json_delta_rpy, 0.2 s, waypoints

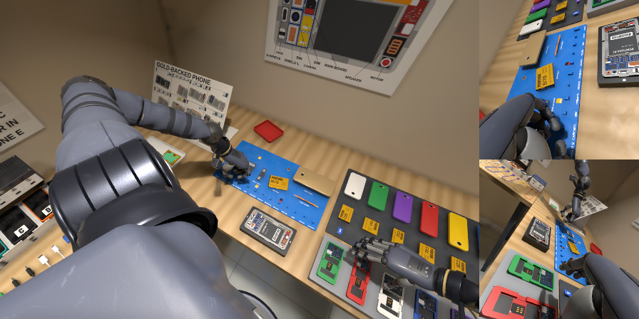R 460 -65 89, -4 26 -97, -13 96 26, 96, tips 15 -12 123, 21 106 124, 4 106 125, -13 107 122, -28 104 102. L 360 419 53, -19 4 -98, -81 56 18, 6, tips 17 -32 106, 18 -62 108, 6 -43 74, -10 -40 66, -22 -39 60. Base. Head 51 51. Camera 98 60 715, 39 49 -78, 78 -62 0

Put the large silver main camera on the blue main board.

{"right": {"position": {"x": 0.3, "y": 0.1, "z": 0.3}, "rotation": {"roll": 0.0, "pitch": -0.1, "yaw": -0.2}, "thumb": {"thumb_x": 0.0, "thumb_y": 0.1, "thumb_z": 0.0}}, "left": {"position": {"x": 8.4, "y": 23.3, "z": -0.3}, "rotation": {"roll": -2.1, "pitch": -1.2, "yaw": -8.5}, "grip": 0.07, "thumb": {"thumb_x": -0.1, "thumb_y": 0.2, "thumb_z": 0.0}, "index": {"index_x": -0.4, "index_y": -0.6, "index_z": -0.8}, "middle": {"middle_x": 0.0, "middle_y": 0.0, "middle_z": 0.1}, "ring": {"ring_x": 0.1, "ring_y": 0.0, "ring_z": -0.1}, "little": {"little_x": 0.7, "little_y": -0.3, "little_z": -0.3}}, "base": {"forward": 0.1, "left": 0.0, "turn_left": 0.0}, "head": {"pan": -0.1, "tilt": 0.0}}
